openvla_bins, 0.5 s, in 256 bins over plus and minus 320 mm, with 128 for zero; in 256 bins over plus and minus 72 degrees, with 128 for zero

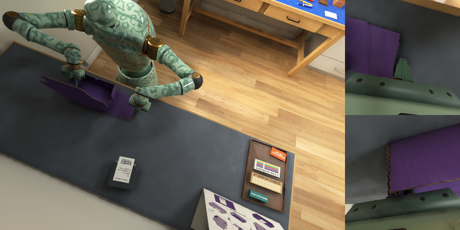R -586 -163 1037, -25 82 51, 95 32 -5, 10. L -205 -31 1042, -27 33 91, 91 40 12, 0. Base. Camera 1780, 10 -38 -92

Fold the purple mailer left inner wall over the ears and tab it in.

128 128 128 128 128 128 19 125 126 125 132 117 133 0 128 128 128
